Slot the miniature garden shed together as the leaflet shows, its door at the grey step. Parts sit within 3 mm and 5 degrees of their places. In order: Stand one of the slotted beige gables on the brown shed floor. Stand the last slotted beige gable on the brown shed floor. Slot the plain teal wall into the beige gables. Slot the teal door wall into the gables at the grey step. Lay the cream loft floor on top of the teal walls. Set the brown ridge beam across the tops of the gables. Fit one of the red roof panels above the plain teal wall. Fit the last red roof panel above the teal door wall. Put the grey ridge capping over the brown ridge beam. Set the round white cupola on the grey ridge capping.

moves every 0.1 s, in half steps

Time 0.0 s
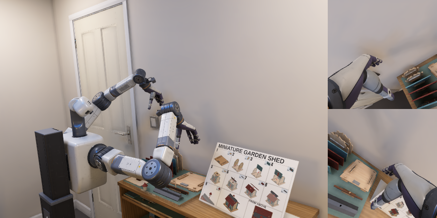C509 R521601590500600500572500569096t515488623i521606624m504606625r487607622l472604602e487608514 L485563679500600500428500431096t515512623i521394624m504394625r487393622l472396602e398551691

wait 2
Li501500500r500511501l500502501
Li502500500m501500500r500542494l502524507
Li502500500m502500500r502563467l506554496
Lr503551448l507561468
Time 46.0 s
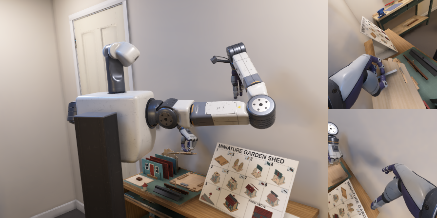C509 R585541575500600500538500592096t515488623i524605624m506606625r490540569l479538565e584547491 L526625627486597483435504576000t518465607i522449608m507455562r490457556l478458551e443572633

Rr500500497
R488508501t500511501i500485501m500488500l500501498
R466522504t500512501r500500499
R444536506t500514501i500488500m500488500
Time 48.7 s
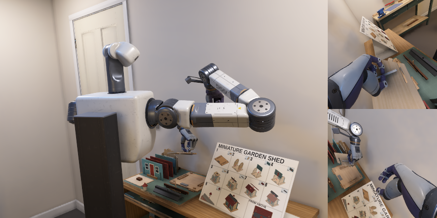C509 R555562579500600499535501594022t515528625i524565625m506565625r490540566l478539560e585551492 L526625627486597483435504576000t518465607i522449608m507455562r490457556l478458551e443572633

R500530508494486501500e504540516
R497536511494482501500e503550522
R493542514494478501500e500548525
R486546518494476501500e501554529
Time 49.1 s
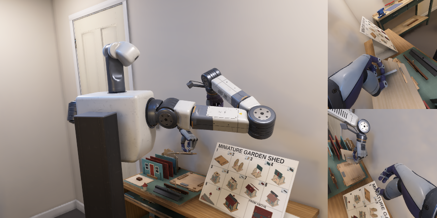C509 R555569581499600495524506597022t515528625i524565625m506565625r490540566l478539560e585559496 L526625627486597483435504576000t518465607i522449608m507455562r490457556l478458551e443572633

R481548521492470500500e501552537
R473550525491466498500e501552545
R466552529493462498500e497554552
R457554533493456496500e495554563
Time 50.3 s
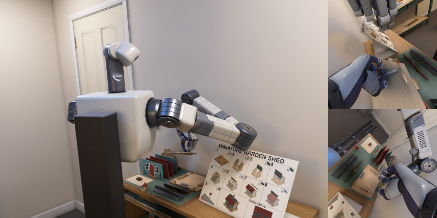C509 R523596602530595495432525569022t515528625i524565625m506565625r490540566l478539560e579582541 L526625627485597483435503576000t518465607i522449608m507455562r490457556l478458551e443572633

R413528524502426468500e466486603
R417526521503426464500e462476602
R424526517503428462500e460470597
R431526511504428460500e455462592
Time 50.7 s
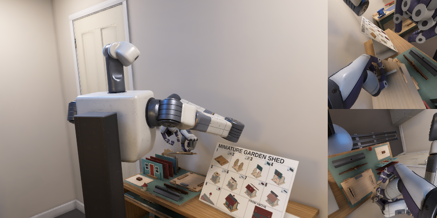C509 R507601607550585516415544530022t515528625i524565625m506565625r490540566l478539560e572578562 L526625627486597483435504576000t518465607i522449608m507455562r490457556l478458551e443572633

R440524509504430458500e453456586
R451522508503434456500e450448581
R459522508503438454500e451446574
R468520506503440454500e450446564
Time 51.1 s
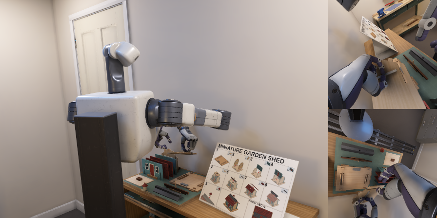C509 R497605611560567544428569493022t515528625i524565625m506565625r490540566l478539560e563568579 L526625627485597483435504576000t518465607i522449608m507455562r490457556l478458551e443572633

R477518506501446456500e451452553
R485516506502450458500e456448546
R492514508502456458500e457448542
R498512509502460460500e461452534
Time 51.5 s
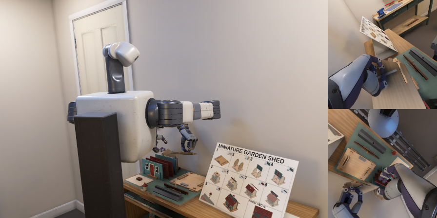C509 R494608613558548566458587473022t515528625i524565625m506565625r490540566l478539560e554558589 L526625627485597483435503576000t518465607i522449608m507455562r490457556l478458551e443572633

R500508508501466465500e464458528
R502508508500472469500e467464523
R504504507499476471500e469472518
R506504507500480477500e474478513
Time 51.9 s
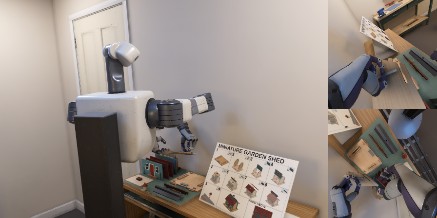C509 R494609615553536577483593468022t515528625i524565625m506565625r490540566l478539560e547551594 L526625627486597483435504576000t518465607i522449608m507455562r490457556l478458551e443572633

R503502505500486484500e484480510
R503502503500492490500
R502498501500496494500
hold
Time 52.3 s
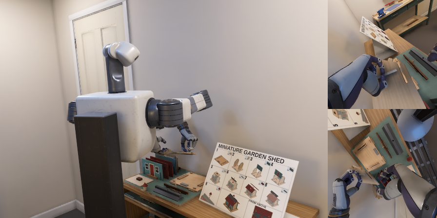C509 R494609616550531581496594467022t515528625i524565625m506565625r490540566l478539560e544548595 L526625627486597483435504576000t518465607i522449608m507455562r490457556l478458551e443572633

R500500500
hold
hold
R503518505498498500500
R509536512
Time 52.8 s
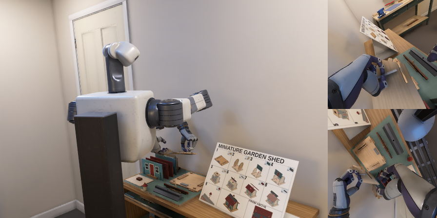C509 R494609616549530582497594467022t515528625i524565625m506565625r490540566l478539560e545548595 L526625627486597483435504576000t518465607i522449608m507455562r490457556l478458551e443572633

R512548516499496502500
R512548516499496502500
R511540512499496502500
R509530510
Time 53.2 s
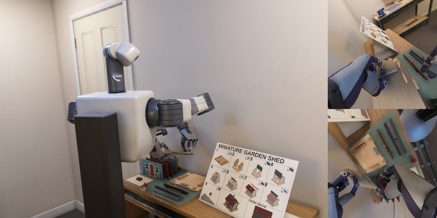C509 R497618619547531582497594466022t515528625i524565625m506565625r490540566l478539560e547552594 L526625627486597483435504576000t518465607i522449608m507455562r490457556l478458551e443572633

R503516505
R500508502498498500500
hold
hold
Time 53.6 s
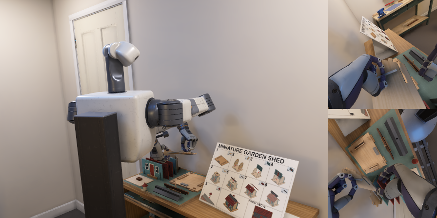C509 R497622620546532583497594465022t515528625i524565625m506565625r490540566l478539560e547553593 L526625627486597483435504576000t518465607i522449608m507455562r490457556l478458551e443572633

hold
R509502520499504504500
R518506539498506509500
R522510546498504509500
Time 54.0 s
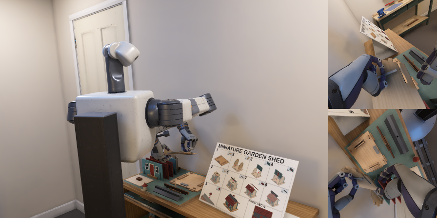C509 R499622624547534582493593465022t515528625i524565625m506565625r490540566l478539560e550553592 L526625627486597483435504576000t518465607i522449608m507455562r490457556l478458551e443572633

R519514536
R515512527
R511508518500500500500
R504504509
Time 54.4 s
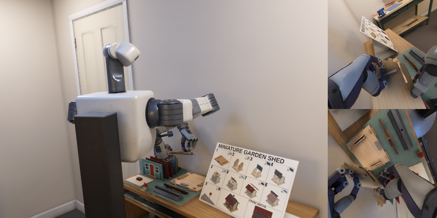C509 R502624630546535581491593464022t515528625i524565625m506565625r490540566l478539560e552553590 L526625627486597483435504576000t518465607i522449608m507455562r490457556l478458551e443572633

hold
R500500500
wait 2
Rt500506500i500497501m500495500
hold
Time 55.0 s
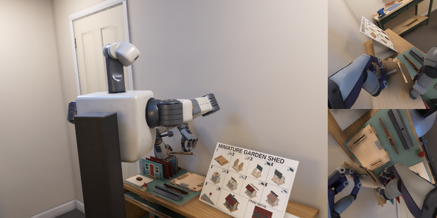C509 R503624630546535581491593464020t515529625i524565625m506564625r490540566l478539560e552553590 L526625627486597483435504576000t518465607i522449608m507455562r490457556l478458551e443572633

Rt500506500i500496500m500495500
Rt500505500i500494500m500495500
Rt500505500i500494500m500495500
Rt500505500i500494500m500495500
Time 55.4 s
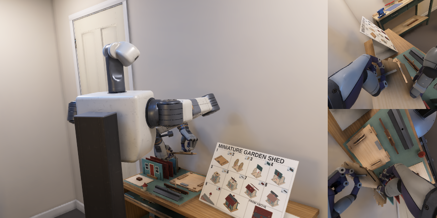C509 R503624630546535581491593464006t515536625i524558626m506557625r490540566l478539560e552553590 L526625627486597483435504576000t518465607i522449608m507455562r490457556l478458551e443572633

Rt500505500i500493500m500495500
Rt500501500i500494500m500499500
Rt501510497i499496498m500496498r500500499l500500499
Rt502519492i498493496m500492495r500500497l501500497
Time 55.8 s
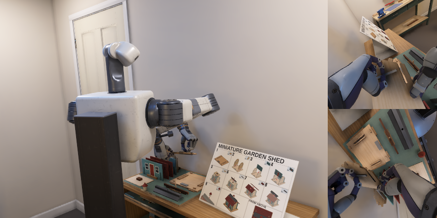C509 R502624630546535581491593464002t515537625i524554627m506554626r490540566l478539560e552553590 L526625627486597483435504576000t518464607i522449608m507455562r490457556l478458551e443572633

Rt503526488i497490494m499489494
Rt503524489i497489495r500500497l501501497
Rt503524490i497487495m499488494r500500497l501500497
Rr500500497l501500498
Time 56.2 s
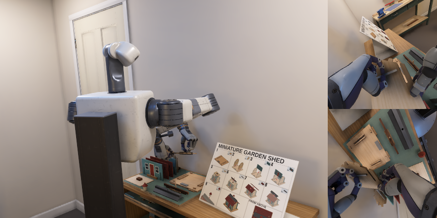C509 R503624630546535581491593464000t515540624i523555625m506554625r490540562l479540556e552553590 L526625627486597483435503576000t518464607i522449608m507455562r490457556l478458551e443572633

Rr500500497l500500498
hold
Rr500501497l500500498
Lt502493496i498507496
Rr500501498l500501498 Lt501497499i499502499
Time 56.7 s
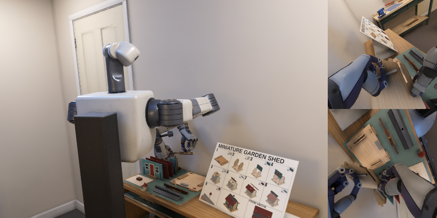C509 R503624630546535581491593464000t516540624i524554626m507554625r490541558l479540553e552553590 L526625627486597483435504576000t518465607i521449608m507455562r490457556l478458551e443572633

Lt500501500i501499500
Rr499501498 Lt500503500i503497500
Lt500506500i502495500
Rr500501499l500501499 Li500489500m500501505r500502504l501501504
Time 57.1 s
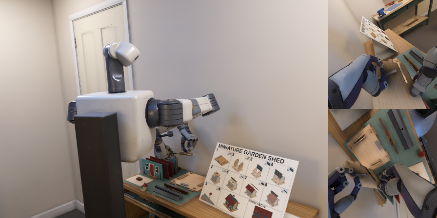C509 R502624630546535581491593464000t516540624i524555626m507554625r490542556l478541552e552553590 L526625627486597483435504576003t518468607i523446608m507455562r490457556l478458551e443572633

Lt499502499i498491500m500502507r500501504l500501503
Li497494500m500502507r500502507l501502506
Li497498500m499500506r500500504l500500503
Lt500499500i498500500m499500505r500500503l500500503
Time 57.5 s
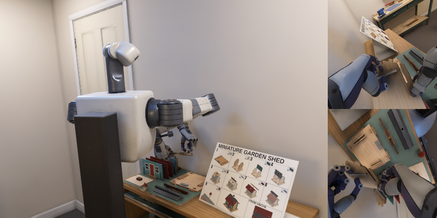C509 R503625630546535581491593464000t516540624i524555626m507554625r490542556l478542551e552553590 L526625627486597483435504576008t517470606i520437608m507457571r490459563l478460557e443572633

Li498500500r500500502l500500502
Lm500500502r500500502
hold
Lr500501501l501500501
L500488502r500501501
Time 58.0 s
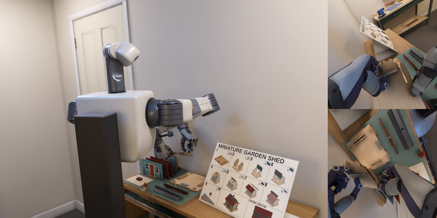C509 R503624630546535581491593464000t516540624i524555626m507554625r490542556l478542551e552553590 L526625627486597483435504576007t517469606i518437608m506457574r490459565l478460559e443572633

L503466505
L509444510e508464506
L511432512e512448507
L511428512e512446505
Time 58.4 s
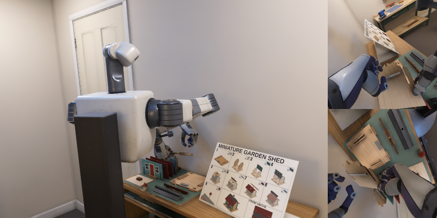C509 R502625630546535581491593464000t516540624i524555626m507554625r490542556l478542551e552553590 L527616629486598483435504576007t517469606i518437608m506457574r490460566l479460559e444566634

L509432510e515456502
L506446509e510468500
L506460509
L503476505
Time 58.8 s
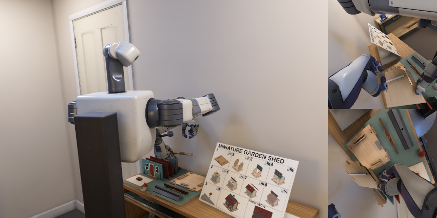C509 R503624630546535581491593464000t516540624i524555626m507554625r490542556l478542551e552553590 L529605631486597483435504576007t517469606i518437608m506457574r490460566l479460559e446558634

hold
hold
hold
Lt500501501i499499502m500500501
Lt501507508i499491511m500499510
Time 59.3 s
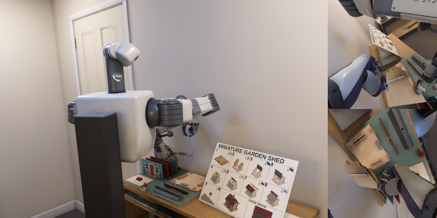C509 R503624630546535581491593464000t516540624i524555626m507554625r490542556l478542551e552553590 L529603631486597483435504576008t517469607i518436609m506457575r490460566l479460559e446558634

Lt501520517i499476517m499491531
Lt500532516i502465513m498463546
Lt499531509i504472505m501441538
Lt498524500i505486500m501448518
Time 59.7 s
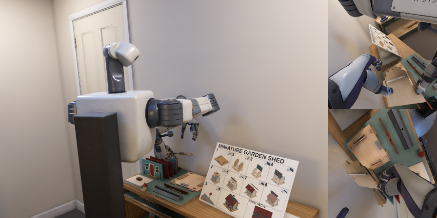C509 R503624630546535581491593464000t516540624i524555626m507554625r490542556l478542551e552553590 L529603631486597483435503576084t517504625i520399625m505412625r490460566l479460559e447558634

Lt497512498i505493499m502474502
Lm501490499
hold
L498498500500496500500t500486501i500512501m500511500
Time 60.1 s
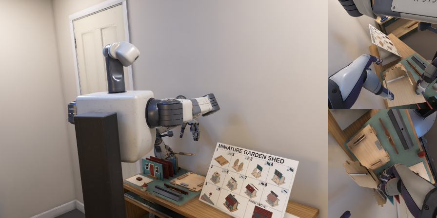C509 R503624630546535581491593464000t516540624i524555626m507554625r490542556l478542551e552553590 L529603631486597483435503576096t515511623i524395625m507395625r490460566l479460559e447558634

L492492500498488500500t500483501i500512501
L484484502497476503500t500485501i500512500m500513500
L474478502495464505500t500488500i500510499m500513500
L468474504493456506500t500486500i500512500m500512500
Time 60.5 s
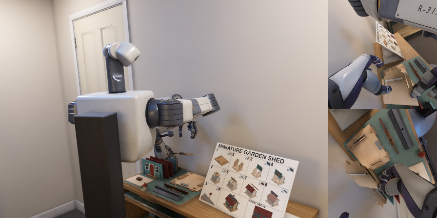C509 R503625630546535581491593464000t516540624i524555626m507554625r490542556l478542551e552553590 L526600631487597478422503562063t515491625i523413625m506414625r490460566l479460559e439558639

L464472503491452506500t500487500i500512500m500512500e416490535
L466470502491450506500t500489500i500513500m500512500e417478531
L467470502493450506500t500491500i500512500m500512500
L468470504493452506500t500491500i500512500m500512500
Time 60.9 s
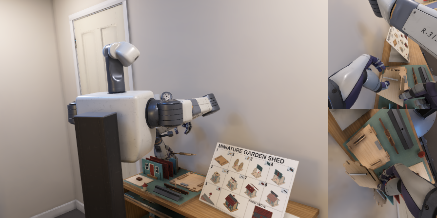C509 R503625630546535581491593464000t516540624i524555626m507554625r490542556l478542551e552553590 L519594632492595470405502532034t515477625i523428625m506429625r490460566l479460559e422554645

L468472506493452506500t500499500i500501500m500501500
L469472508493450506500t500499500i500502500m500502500
L471472507491450506500t500499500i500502500m500501500
L471470509492450508500t500492498i500506499m500505499r500500499l500500499e443456504
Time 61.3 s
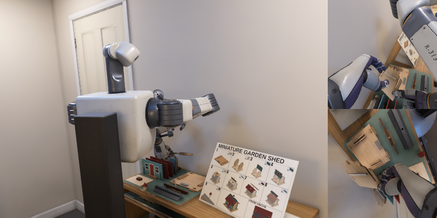C509 R502624630546535581491593464000t516540624i524555626m507554625r490542556l478542551e552553590 L513589633499593463400499499027t515475625i523432625m506432625r490460566l479460559e409549648

L473470509492450508500t500499500i500501500m500501500r500500501l500501500e449448500
L473470509494450508500t500494499i500502500m500502500r500500499e452446498
L473472509493450506500t500502500i500499500m500499500r500500501e455448495
L473470509493452506500t500495499i500503499m500503499r500500499l500500499
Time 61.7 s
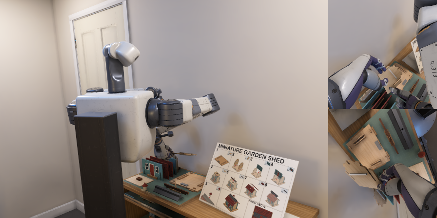C509 R503625630546535581491593464000t516540624i524555626m507554625r490542556l478542551e552553590 L508583635508591460406493466022t515471624i523434625m506434625r490460566l479461559e400538648

L473470509493452506500t500500501i500501500m500501500r500500501l500499500
L473470507492450508500t500495499i500503500m500503500r500500499l500499499
L473472507492450508500t500503501i500499501m500499501r500500501l501500501
L473472507494450508500
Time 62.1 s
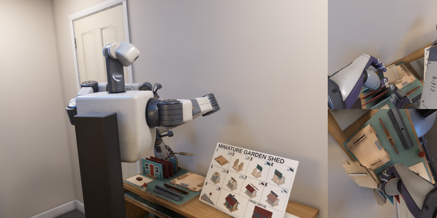C509 R503624630546535581491593464000t516540624i524555626m507554625r490542556l478542551e552553590 L503577636517590460423486437019t515469624i523436625m506436625r490460566l479461559e393529646

L473472509493450506500e480452484
L473470507493452506500e484452484
L475472506491454506500e490456484
L477474506494458508500
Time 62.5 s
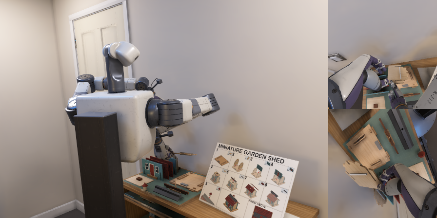C509 R502624630546535581491593464000t516540624i524555626m507554625r490542556l478542551e552553590 L498571638526589463448480417022t515472625i523435626m506435625r490460566l479461560e390520643

L481480505495464505500
Rt502524489m498490495r499501499 L484484504497472505500
L488488503497480503500
L494492501499488502500
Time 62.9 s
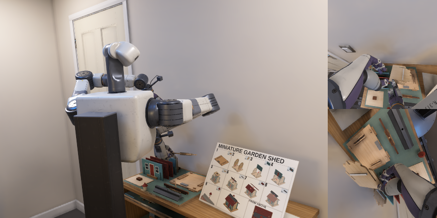C509 R503624630546535581491593464000t515540624i524555626m505554625r490543556l478542551e552553590 L496568639530589466464477409022t515472625i523435626m506435625r490460566l479461560e389515641

L498496500
hold
hold
R493494498500506506500 L500500500
R488488495500514515500
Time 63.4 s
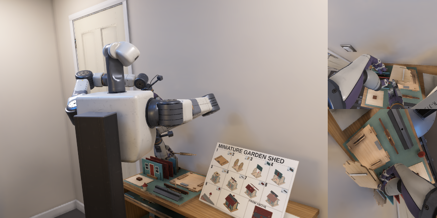C509 R502624630547536581490593464000t515540624i524555626m505554625r490543556l478542551e552553590 L496568639530589466465477409022t515472625i523435626m506435625r490460566l479461560e389515641

R481480490498522525500
R479476489498528532500
R474472488498532533500
R474472488499532535500
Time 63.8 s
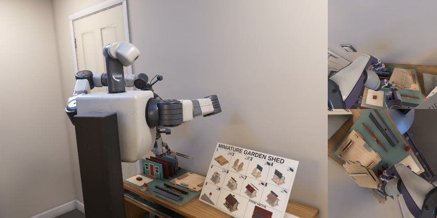C509 R498620627552546571466588468000t515540624i524555626m505554625r490543556l478542551e555554588 L495568639530589466465477409022t515472625i523435626m506435625r490460566l479461560e389515641

R476472487499532535500
R479472489496534534500
R483474490496534532500
R485476491496534532500
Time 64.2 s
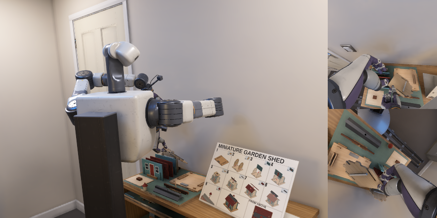C509 R494615625555560558440576477000t515540624i524555626m505554625r490543556l478542551e558556586 L495568639530589466465477409022t515472625i523435626m506435625r490460566l479461560e389515641

R490478492496534532500
R492476494496536532500
R494478493496536532500
R496480493495536530500
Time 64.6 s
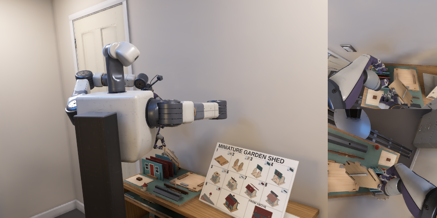C509 R492611623552574543421560493000t515540624i524555626m505554625r490543556l478542551e562559582 L495568639530589466465477409022t515472625i523435626m506435625r490460566l479461560e389515641

R499480494493536529500
R503480495493538529500e525506475
R505484497493538529500e524506473
R509486496493538529500
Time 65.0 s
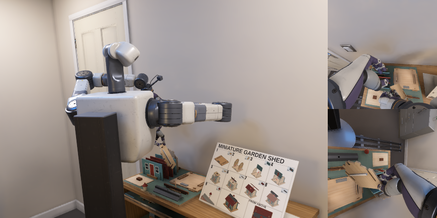C509 R492608621545585527411543512000t515540624i524555626m505554625r490543556l478542551e567561577 L495568639530589466465477409022t515472625i523435626m506435625r490460566l479461560e389515641

R512486497493538529500t502523490i497486494m500490496
R516488498492538527500
R518490498490538527500
R522492497490538525500
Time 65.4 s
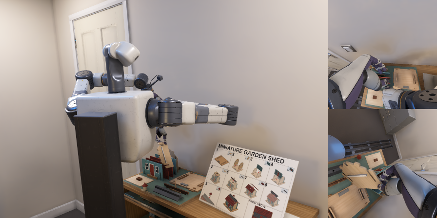C509 R494606620533594512410527534000t515540624i525554626m506555626r490543556l478542551e572563569 L495568639530589466465477409022t515472625i523435626m506435625r490460566l479461560e389515641

R526494498490540525500
R529496499491540523500
R533498498491542523500
R533498498491540523500
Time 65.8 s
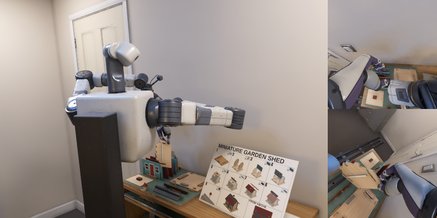C509 R499605619518598499419515557000t515540624i525554626m506555626r490543556l478542551e577566560 L495568639530589466465477409022t515472625i523435626m506435625r490460566l479461560e389515641

R535500500491540523500m499489494
R535500500491540523500
R534500498491542523500
R534500498489542523500
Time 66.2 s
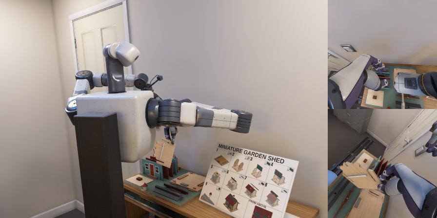C509 R505605618500600491436507577000t515540624i525554626m505554626r490543556l478542551e582568550 L495568639530589466465477409022t515472625i523435626m506435625r490460566l479461560e389515641

R534500498489540523500e518498450
R534502498491540523500e518496448
R534502498491542523500
R534500496491542523500
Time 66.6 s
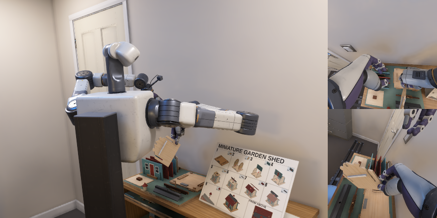C509 R511605617481597487459504591000t515540624i525554626m505554626r490543556l478542551e585568540 L495568639530589466465477409022t515472625i523435626m506435625r490460566l479461560e389515641

R536500497489542523500
R534500496491540523500
R534502496491540523500
R534502496491540523500
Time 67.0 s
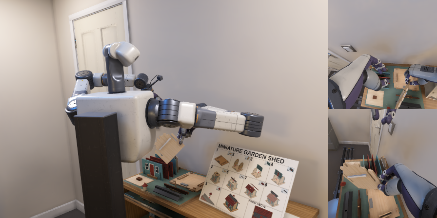C509 R517605616462592489486506599000t515540624i525554626m505554626r490543556l478542551e587567530 L495568639530589466465477409022t515472625i523435626m506435625r490460566l479461560e389515641

R534502496489540523500
R533502494489540523500
R532500494491540523500
R530502495493536520500
